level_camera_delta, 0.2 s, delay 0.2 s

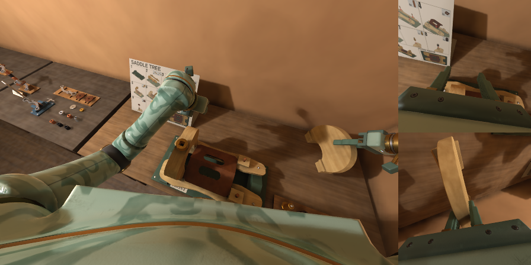R 574 478 258, -31 83 46, -91 -40 12, 20. L -9 384 368, 21 82 53, 93 1 -37, 62. Base. Camera 652, 0 84 55, 100 0 0

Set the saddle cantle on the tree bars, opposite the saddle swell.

R500486501500500501480 L500500500 B500500500
